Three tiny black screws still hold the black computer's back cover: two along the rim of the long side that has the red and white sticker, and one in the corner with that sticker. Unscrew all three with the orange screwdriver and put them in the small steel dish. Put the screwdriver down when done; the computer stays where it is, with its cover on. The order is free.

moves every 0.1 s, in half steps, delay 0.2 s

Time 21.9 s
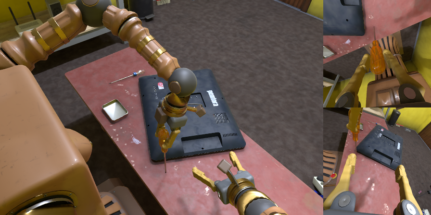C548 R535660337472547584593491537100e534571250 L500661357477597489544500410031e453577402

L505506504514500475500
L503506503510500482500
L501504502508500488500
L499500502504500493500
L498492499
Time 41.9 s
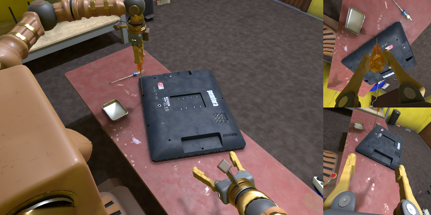C548 R535660337472547584593491537100e534571250 L477655452501600500521500598031e400601438

L499498496502644501500
L499498496502646501500
L499496496502646501500
L498498499500646500500e526512497
L499498498500646500500
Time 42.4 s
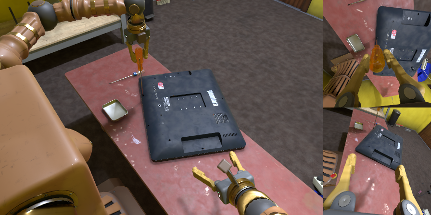C548 R535660337472547584593491537100e534571250 L477654452500600500592500540031e400601438

L496498499500648500500
L496498499500648500500
L498496499500648500500
L498498499500646500500
L499498498500646500500e526510497
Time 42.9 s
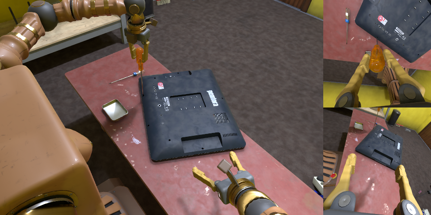C548 R535660337472547584593491537100e534571250 L477654452500600500580500440031e400601438

L498498499500646500500
L496498499500648500500
L498498499500648500500
L499496498500648500500
L499498498500646500500
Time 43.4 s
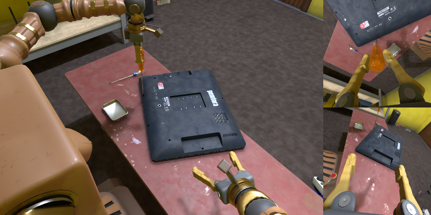C548 R535660337471547584593491537100e534570250 L477654452500600500489500401031e400601438

L498498493502646501500e526510497
L499498498500646500500
L498498499500648500500
L496498499500648500500
L498498499500648500500
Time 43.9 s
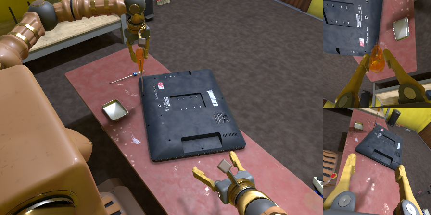C548 R535660337472547584593491537100e534571250 L477654452500600500409500459031e400601438

L498498499500646500500e522508496
L498498499500646500500
L499498498500646500500
L498498493502640501500
L500496494502602501500
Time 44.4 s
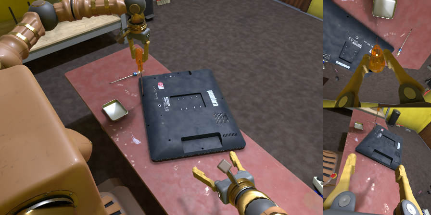C548 R535660337472547584593491537100e534571250 L477654452500600500419500559031e401601438

hold
hold
hold
hold
hold
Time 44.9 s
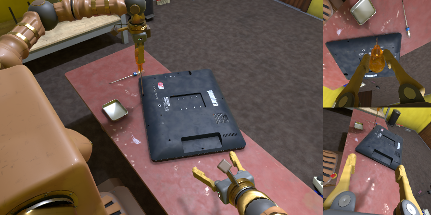C548 R535660337472547584593491537100e534571250 L478654452500600501471499596031e401601438

L497500503498500499500
hold
L498506501
L498510499
L497510497
L493506496501494498500
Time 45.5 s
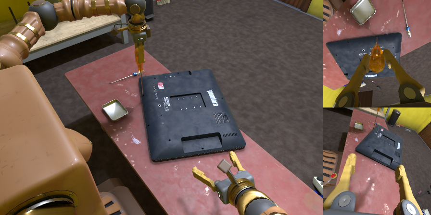C548 R535660337472547584593491537100e534571250 L478655452500600500472500596031e401601438

L497506497500454500500e520516498
L497506497500410500500
L497506495500374500500
L497506495500358500500
L496506499498354499500
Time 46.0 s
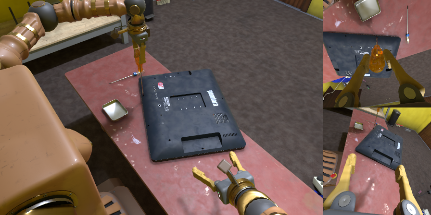C548 R535660337472547584593491537100e534571250 L478655452500600500445500584031e401602438

L496506499498352499500e523514499
L496506499498352499500
L497506495500352500500
L496506499498352499500
L499506496500352500500
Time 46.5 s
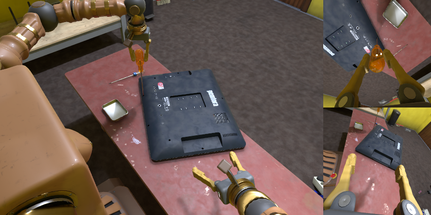C548 R535660337472547584593491537100e534571250 L477655452500600500400500497031e401602438

L496506501498350499500
L499506498500350500500e521512498
L499506498500350500500
L497506497500352500500
L497506497500352500500
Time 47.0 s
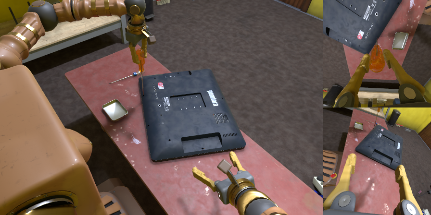C548 R535660337472547584593491537100e534571250 L478655452500600500453500412031e401601438

L496506499500352500500
L497506497500352500500e521512498
L497506497500352500500
L497506497500352500500
L494506500498352499500
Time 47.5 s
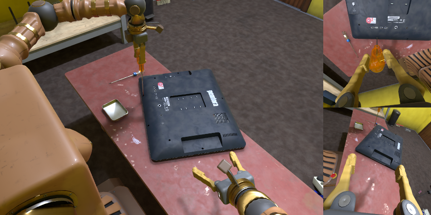C548 R535660337472547584593491537100e534571250 L478655452500600500552500415031e401601438

L496506499498352499500
L496506499498350499500e521512498
L497506495500350500500
L497506495500352500500
L497506495500352500500
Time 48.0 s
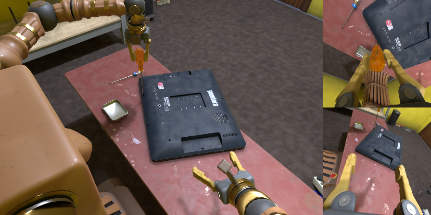C548 R535660337472547584593491537100e534571250 L477655452501600500600499503031e400601438

L496506499498352499500e523512499
L496506499498352499500
L496506499498358499500
L496506499498398499500
L497506497500442500500
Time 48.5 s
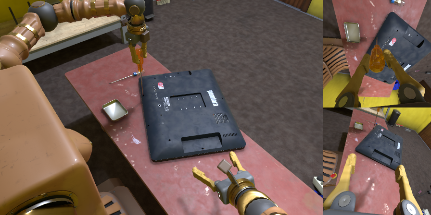C548 R535660337472547584593491537100e534571250 L477655452500600500548499588031e400602438

hold
hold
hold
hold
L497498497
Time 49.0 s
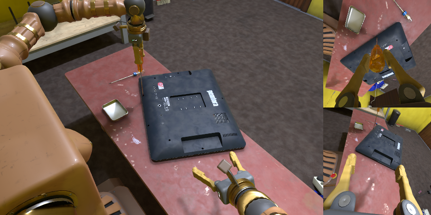C548 R535660337472547584593491537100e534571250 L477655452501600500515499599031e400602438

L497492497500508500500
L496490499500546500500
L496490499500592500500
L498494499500626500500e526510497
L498498499500640500500
L498498499500644500500
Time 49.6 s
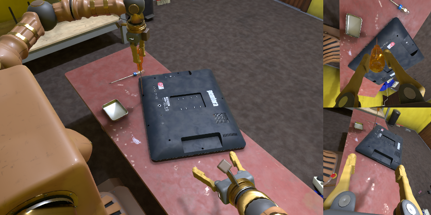C548 R535660337472547584593491537100e534571250 L477654452501600500544500590031e400601438

L500496500500646500500
L501496496502648501500
L501498496502648501500
L499498498500646500500e522510496
L497498497500646500500
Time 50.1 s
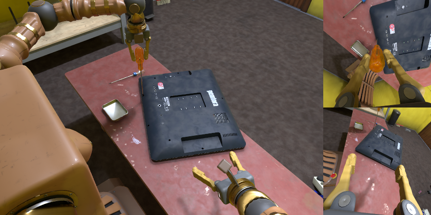C548 R535660337472547584593491537100e534571250 L477654452500600500600500509031e400601438

L497498497500646500500
L498498499500648500500
L498498499500648500500
L499498498500646500500e524508497
L497498497500646500500
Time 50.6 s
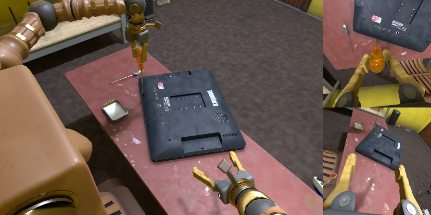C548 R535660337472547584593491537100e534571250 L477654452500600500558500419031e401601438

L497498497500646500500
L496498499500648500500
L499498498500648500500
L499498498500648500500e524510497
L499498498500646500500
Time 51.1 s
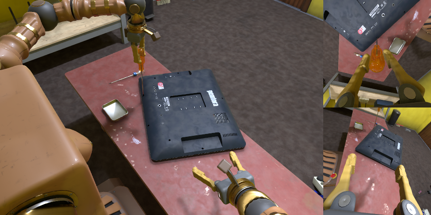C548 R535660337472547584593491537100e534571250 L477654452500600500459500409031e401601438

L496498499500646500500
L496498499500646500500
L498496499500648500500
L499496498500648500500e524508497
L498498499500648500500
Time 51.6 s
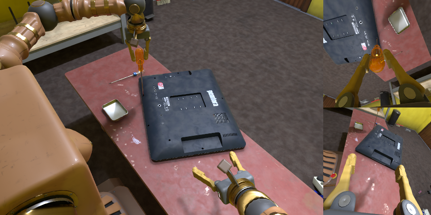C548 R535660337472547584593491537100e534571250 L477654452500600500401500490031e400601438

L496498499500646500500
L498498499500646500500
L499496498500638500500
L496498499501600498500
L494498498501556498500
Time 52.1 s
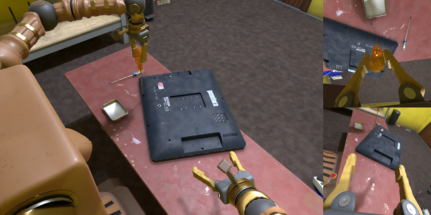C548 R535660337472547584593491537100e534571250 L477654452500600500441500581031e401601438

hold
hold
hold
hold
L499498498
L501500498
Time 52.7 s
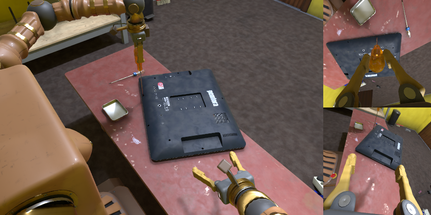C548 R535660337472547584593491537100e534571250 L477654453501600500472500596031e400601438

L501506498
L499512498
hold
L497506497500494500500e528514498
L497506497500456500500e526516497
L499506498499410502500
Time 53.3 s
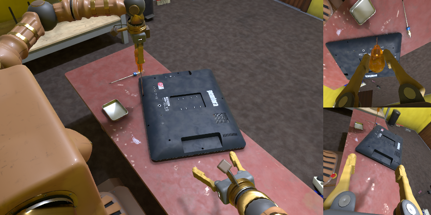C548 R535660337472547584593491537100e534571250 L477655452501600500471500596031e400601438

L497506495500374500500
L497506495500358500500
L497506495500352500500
L496506499498352499500e521512498
L498506499498352499500
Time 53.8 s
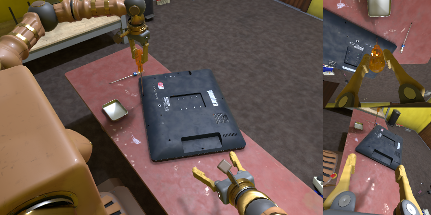C548 R535660337472547584593491537100e534571250 L477655452500600501417500556031e400601438

L498506499498352499500
L498506499498350499500
L499506498500350500500e521512498
L495506496501350498500
L495506496501352498500
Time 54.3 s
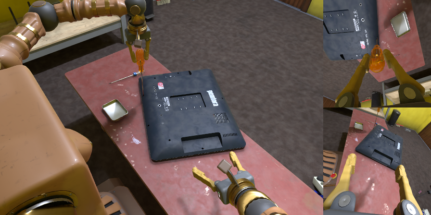C548 R535660337472547584593491537100e534571250 L478655452500600500410500456031e401601438

L495506496501352498500
L498506501498352499500
L499506498500352500500e526512497
L499506498500352500500
L497506497500352500500
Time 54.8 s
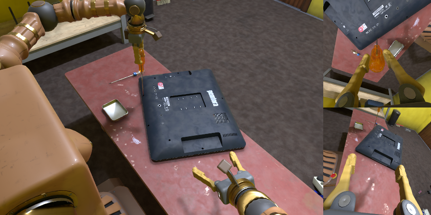C548 R535660337472547584593491537100e534571250 L478655452500600500493500400031e400601438

L497506497500350500500
L496506501498350499500
L496506501498350499500e523512499
L496506501498352499500
L497506497500352500500
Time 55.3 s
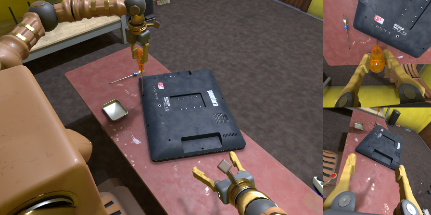C548 R535660337472547584593491537100e534571250 L478655452500600500583500444031e401601438

L497506495500352500500
L497506495500352500500e521510498
L496506499498352499500
L496506499498352499500
L496506501498350499500
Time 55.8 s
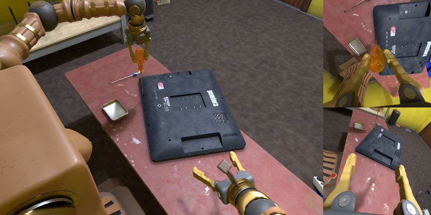C548 R535660337472547584593491537100e534571250 L478655452500600501590500543031e401602438

L497506497500358500500e523512499
L497506497500398500500
L497506497500442500500
hold
hold
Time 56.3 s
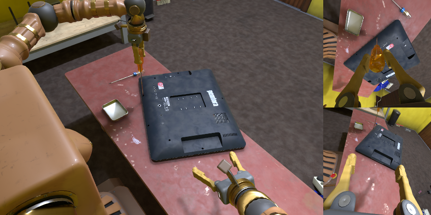C548 R535660337472547584593491537100e534571250 L478655452500600501521499598031e401602438

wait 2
L496498499
L496492501498508499500
L496490499500546500500
L496490499500592500500
L498494499500626500500
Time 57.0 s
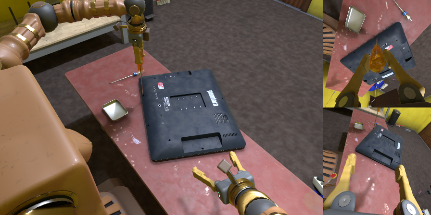C548 R535660337472547584593491537100e534571250 L477655452500600500516500599031e400602438

L498496499500640500500e526508497
L499498498500644500500
L499498498500646500500
L499498498500646500500
L500498500500646500500
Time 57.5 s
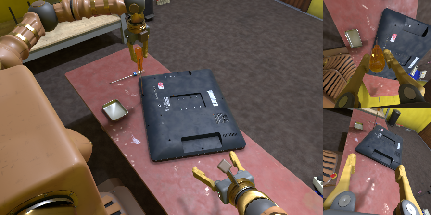C548 R535660337471547584593491537100e534571250 L477654452500600500582500558031e400602438

L496496499501646498500e521510498
L496496499501648498500
L494498498501648498500
L499498496502648501500
L499498496502646501500
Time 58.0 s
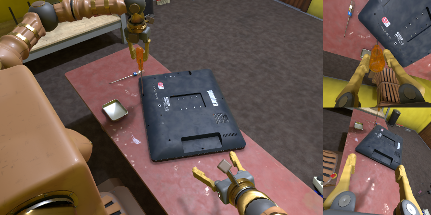C548 R535660337472547584593491537100e534571250 L477654452500600500591500459031e400602438

L499498498500646500500
L497498497500646500500e526506497
L497498497500648500500
L499498498500648500500
L498498499500648500500
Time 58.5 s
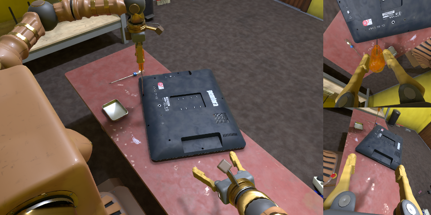C548 R535660337472547584593491537100e534571250 L477654452500600500510500401031e400601438

L498498499500646500500e526510497
L498498499500646500500
L498498499500646500500
L499498498500648500500
L499496498500648500500
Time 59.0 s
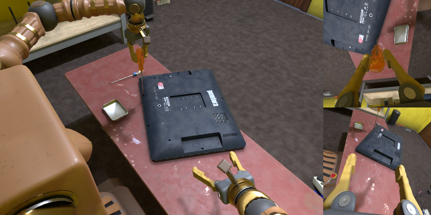C548 R535660337471547584593491537100e534571250 L477654452500600500419500441031e400601438

L499496498500648500500e522508496
L499498498500646500500
L498500499500646500500
L498498499500646500500
L494496498501640498500
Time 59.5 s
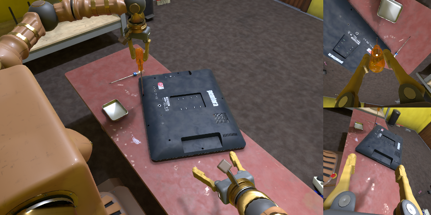C548 R535660337472547584593491537100e534571250 L477654452500600500409500541031e401601438

L495496496501602498500
hold
hold
hold
L498498499500502500500
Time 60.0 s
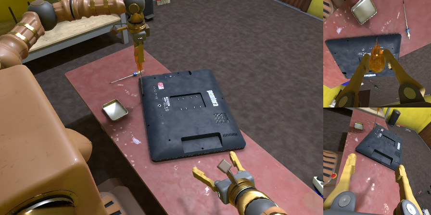C548 R535660337472547584593491537100e534571250 L477654452501600500470500595031e400601438

hold
hold
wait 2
L498502499
L498506499
L499512498
